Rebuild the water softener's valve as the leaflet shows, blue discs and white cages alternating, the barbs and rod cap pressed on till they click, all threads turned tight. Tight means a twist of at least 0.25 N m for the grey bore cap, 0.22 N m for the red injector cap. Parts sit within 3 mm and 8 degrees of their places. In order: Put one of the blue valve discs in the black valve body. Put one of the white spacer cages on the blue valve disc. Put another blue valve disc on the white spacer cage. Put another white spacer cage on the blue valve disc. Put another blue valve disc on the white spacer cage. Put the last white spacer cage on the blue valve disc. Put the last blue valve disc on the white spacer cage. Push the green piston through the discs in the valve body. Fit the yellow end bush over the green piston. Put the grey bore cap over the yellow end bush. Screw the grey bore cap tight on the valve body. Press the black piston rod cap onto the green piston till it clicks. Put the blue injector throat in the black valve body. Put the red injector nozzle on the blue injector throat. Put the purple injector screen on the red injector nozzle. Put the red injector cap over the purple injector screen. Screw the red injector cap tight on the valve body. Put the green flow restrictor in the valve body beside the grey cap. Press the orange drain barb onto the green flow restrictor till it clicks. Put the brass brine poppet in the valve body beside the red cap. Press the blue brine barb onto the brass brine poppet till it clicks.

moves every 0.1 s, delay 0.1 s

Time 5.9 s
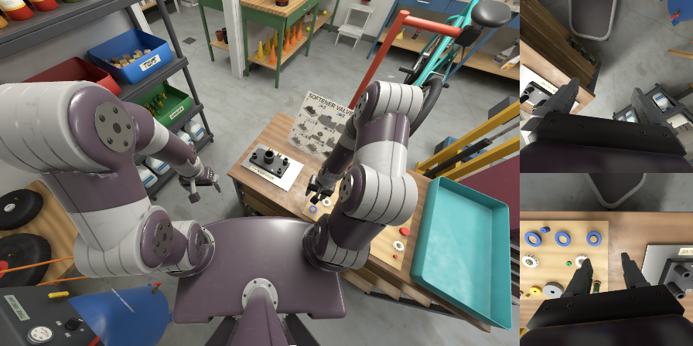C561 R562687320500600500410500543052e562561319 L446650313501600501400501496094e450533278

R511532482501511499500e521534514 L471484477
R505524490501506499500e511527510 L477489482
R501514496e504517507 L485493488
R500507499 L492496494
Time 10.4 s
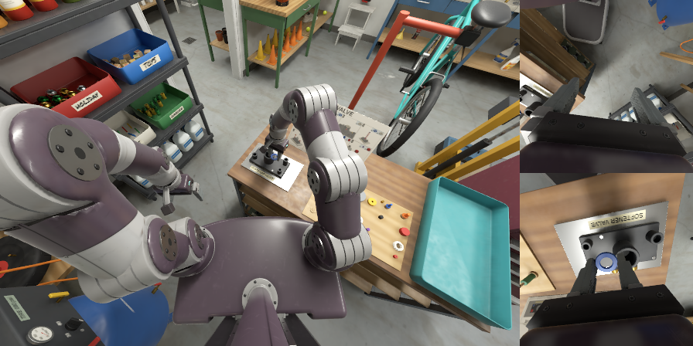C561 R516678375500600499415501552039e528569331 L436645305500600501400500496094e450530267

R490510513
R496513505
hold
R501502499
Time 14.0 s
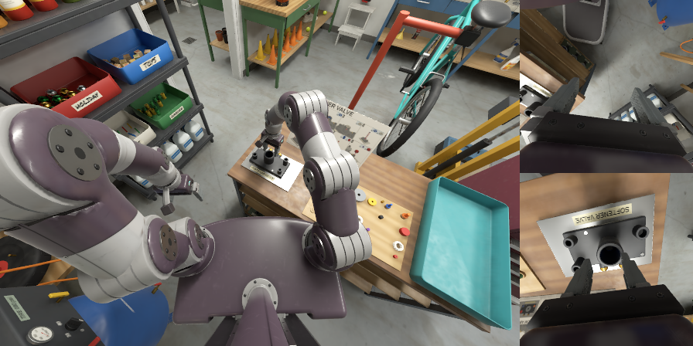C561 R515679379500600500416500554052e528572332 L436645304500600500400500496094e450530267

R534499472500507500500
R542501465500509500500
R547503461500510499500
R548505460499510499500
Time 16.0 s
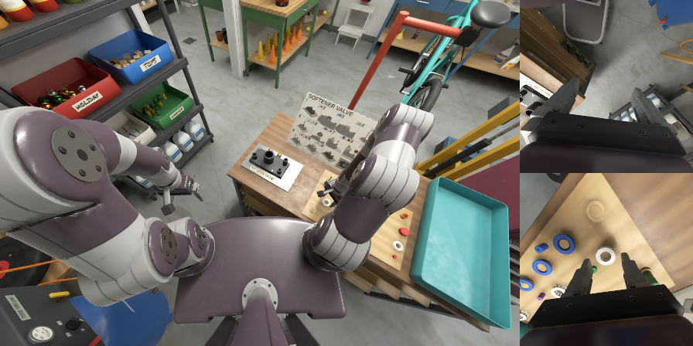C561 R583702325500600500453500588052e581575323 L435646305500600501400500496094e449531267

hold
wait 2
R499500499
hold
hold
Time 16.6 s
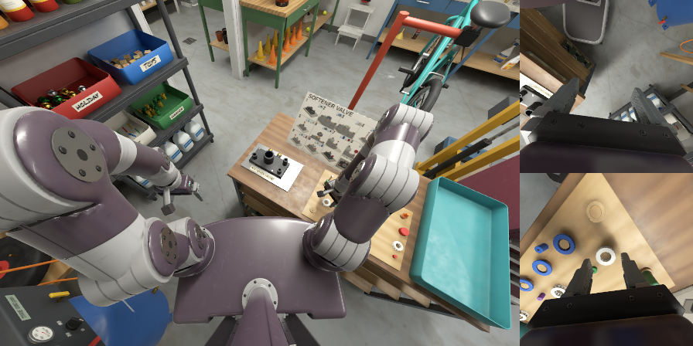C561 R583702325500600500453500588052e581575323 L435646305500600501400500496094e449531268

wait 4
R500503500
R500507499
R500511499
R500513499
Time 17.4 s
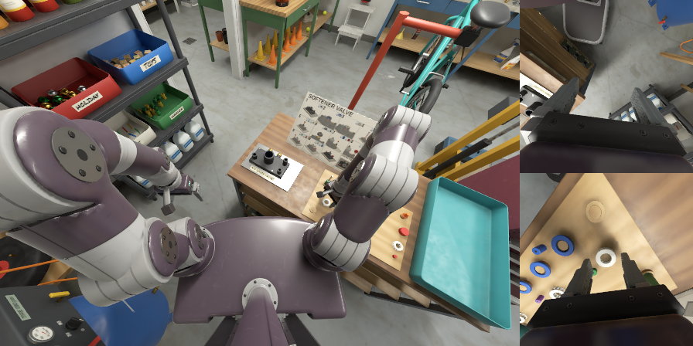C561 R583704325500600500453500588052e582577323 L435646305500600501400500496094e449531268

R500511499
R500508499
R500504499
hold
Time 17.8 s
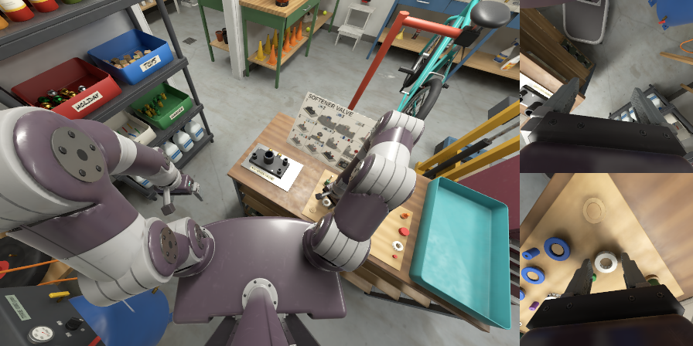C561 R583709325500600500453500588052e583582325 L435646305500600501400500496094e449531268

hold
R499499500500500500483
hold
hold
R500499499
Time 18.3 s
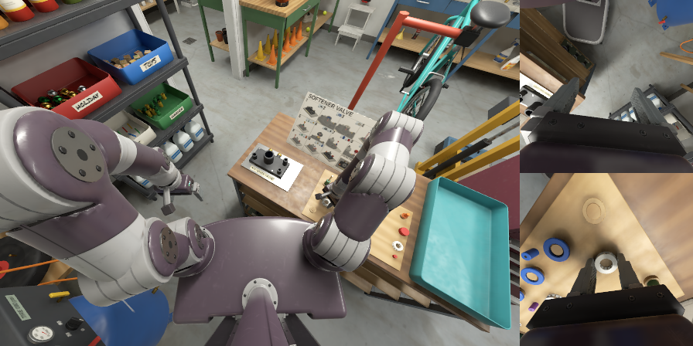C561 R583709325500600500453500588038e583582325 L435646305500600500400500496094e449531268

hold
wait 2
R499494500
R497487502
R490482507500498500500
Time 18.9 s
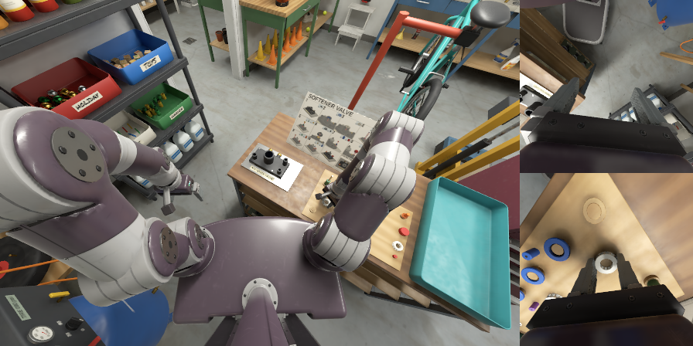C561 R583707325500600500453500588038e582580324 L435646305500600500400500496094e449531267

R483479513500496500500
R473478521500494500500
R464478528500493500500
R459478532500492500500
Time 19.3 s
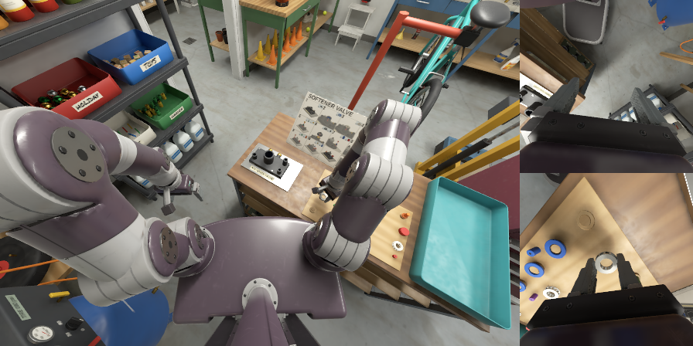C561 R576700331500600500448500585038e573573326 L435646305500600501400500496094e449531268

R458477534500491500500
R457476535500490500500
R456477535500490501500
R455480535500491501500
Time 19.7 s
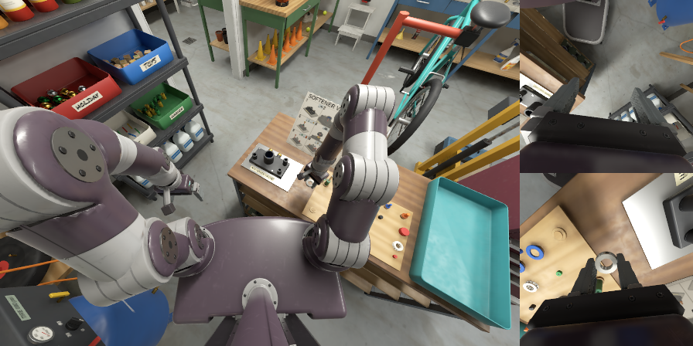C561 R556689347501600500436501577038e551564328 L436646305500600500400500496094e449531267

R455482536500491501500
R455485536500490501500
R454487537500490501500
R454488537501490501500
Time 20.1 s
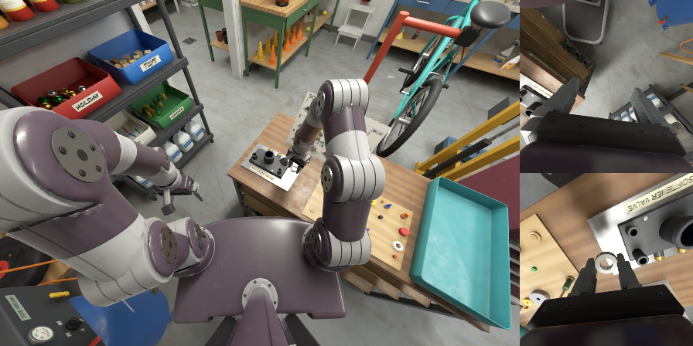C561 R539682360501600500427501569038e541563329 L436646305500600501400500496094e450531267

R455489536501490502500
R458491533500490502500
R463493529500492501500
R473500522501494501500
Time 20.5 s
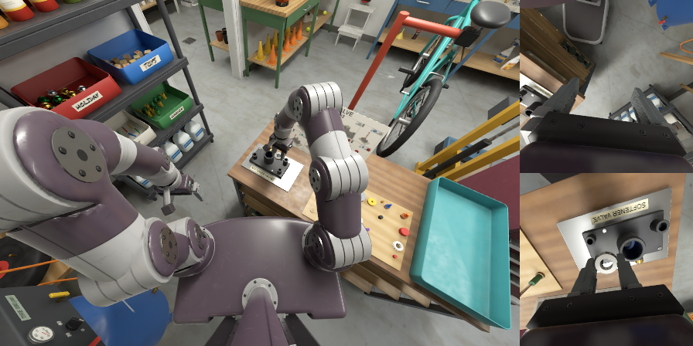C561 R520678375500600499418501558038e530568331 L436646305500600501400500496094e450531267

R482507515501496501500
R491511507
R497511502
R500507500
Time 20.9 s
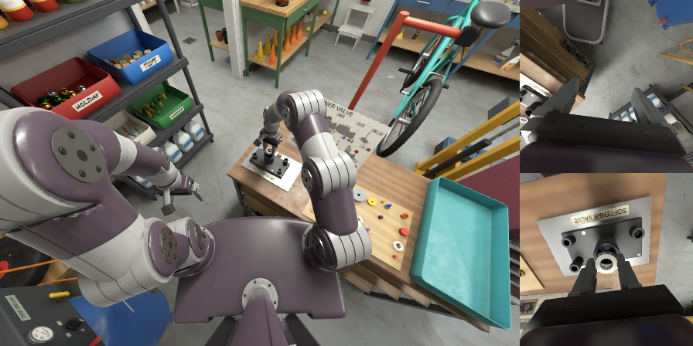C561 R511680382500600499415500552038e526575334 L436646304500600501400500496094e450531267

hold
R501500499
hold
hold
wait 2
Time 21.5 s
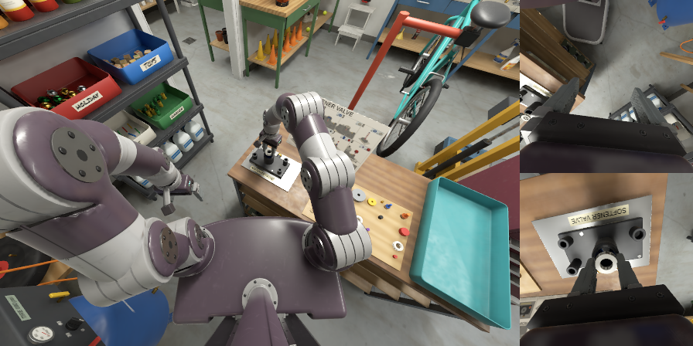C561 R511682382500600500415500552038e525576335 L436646305500600500400500496094e450531267

R501499499
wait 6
R501504499
R501509499
R501510498
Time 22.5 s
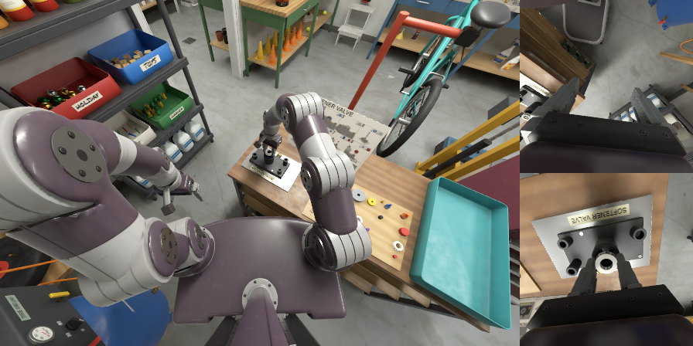C561 R512683382500600500415500552038e525577335 L436646305500600501400500496094e450531267

R501508498
R501504499
hold
hold
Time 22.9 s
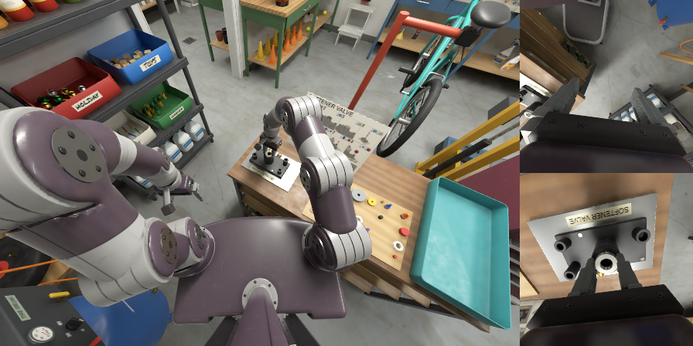C561 R512686382500600500415500552038e525579336 L436646305500600500400500496094e450531267

hold
R500500499500500500511
hold
hold
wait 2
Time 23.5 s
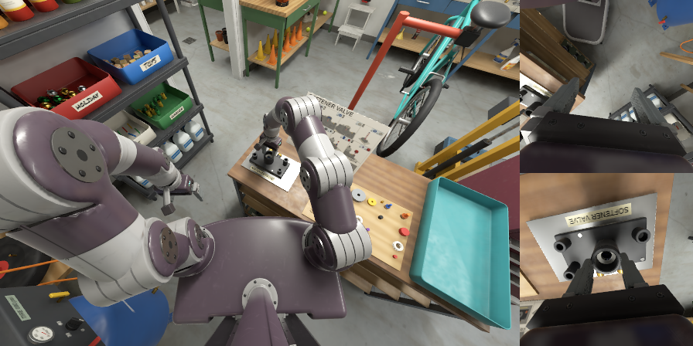C561 R512687382500600500415500552049e525580336 L436646305500600500400500496094e450531267

hold
R501492499
R501486498500500500503
R504484496
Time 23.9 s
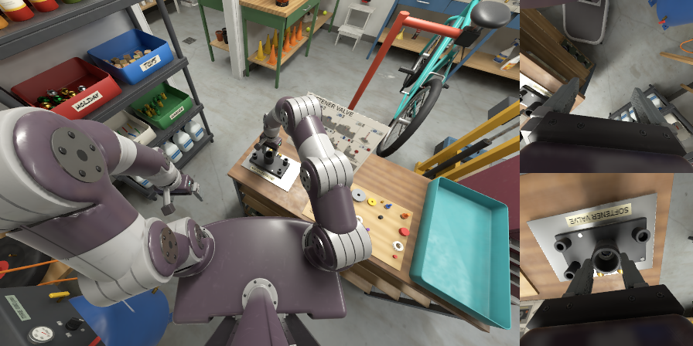C561 R512685382500600500415500552050e525577335 L436646304500600500400500496094e450531267

R507485492500499500500
R513489485
R521495476500498500500
R530498467500497500500
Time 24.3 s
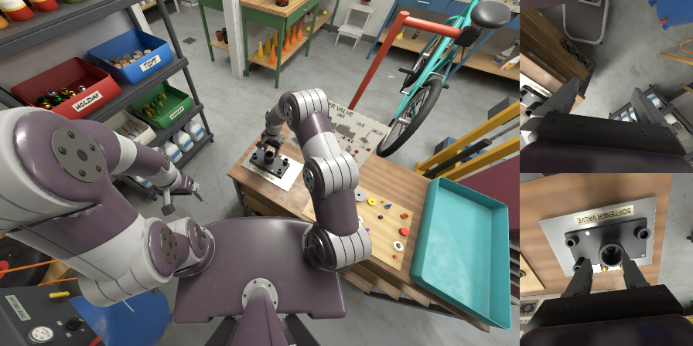C561 R516680378500600500414500551052e529570332 L436646305500600500400500496094e450531267

R537499459500496499500
R541500455500496499500
R542501453499496500500
R543503453499496500500
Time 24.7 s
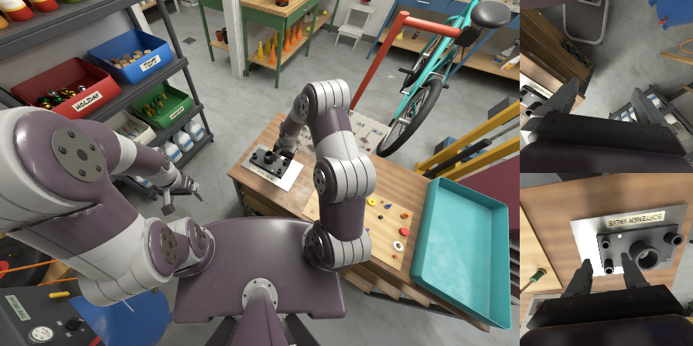C561 R529680363500600501412499547052e535563328 L436646305500600500400500496094e450531267

R543504453499496499500
R542506453500495499500
R542508453500495499500
R542511453499496499500
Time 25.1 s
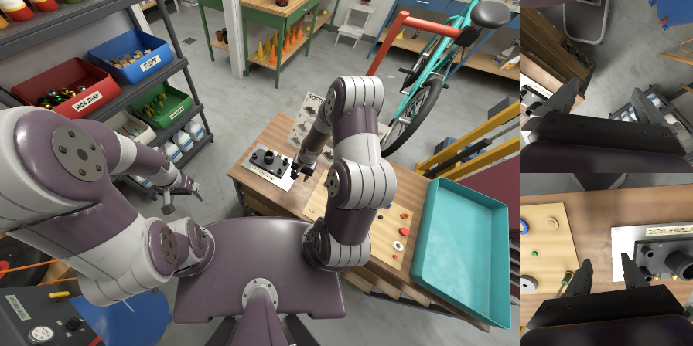C561 R547682344499600501409499541052e547558323 L436646305500600500400500496094e449531268

R541513453499496499500
R540514453500496500500
R540513454500495500500
R539512456499496499500
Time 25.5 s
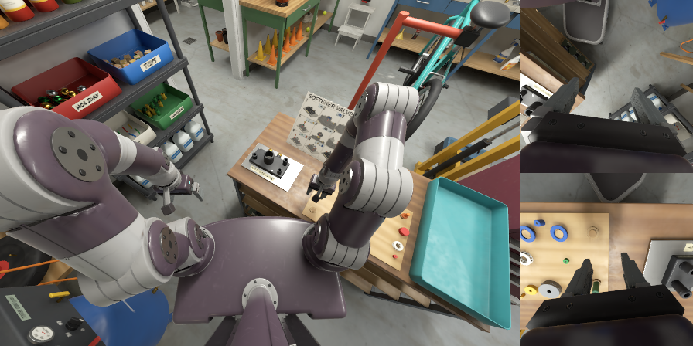C561 R567688322499600501406499534052e569562318 L436646305500600500400500496094e449531268

R536513459499496498500
R528515468
R520517477499498499500
R511517488
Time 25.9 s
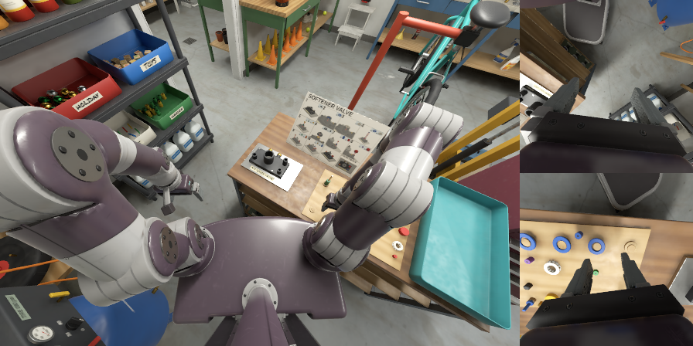C561 R581695307499600501404499529052e586569311 L435645305500600501400500496094e449531268

R504515495
R501508499
R500502500500500499500
hold
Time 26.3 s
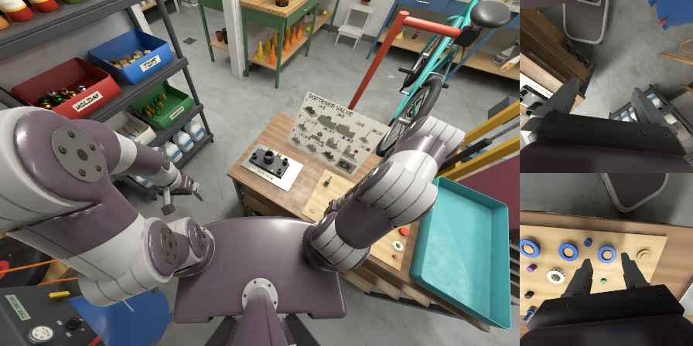C561 R583700304499600500404499528052e589574311 L435646305500600501400500496094e449531268

hold
hold
hold
Re508502511
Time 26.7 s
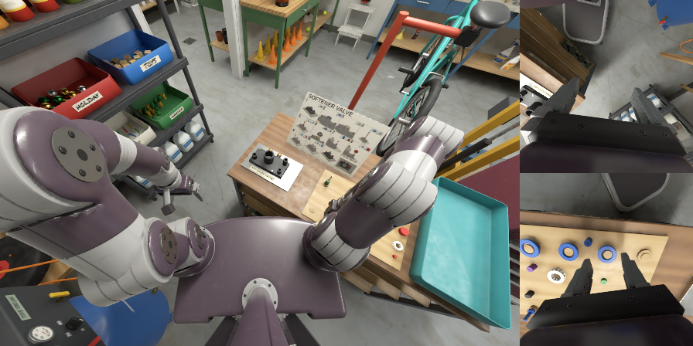C561 R583700305500600500404500528052e589574311 L435646305500600501400500496094e449531268

R499500500
Re506502510
Re506501509
Re504501505 Le500501500
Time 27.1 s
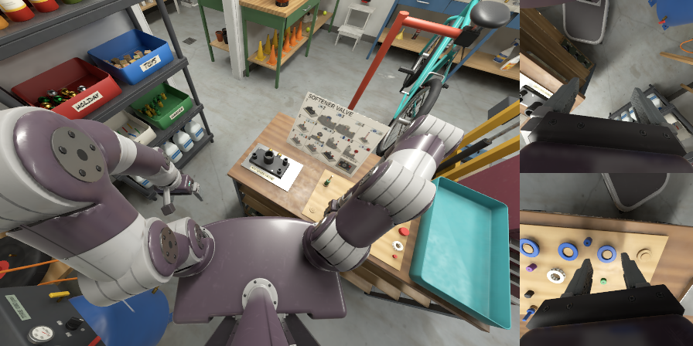C561 R583700305500600500404500528052e590574313 L435646305500600501400500496094e449531268

hold
hold
hold
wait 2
R499503499
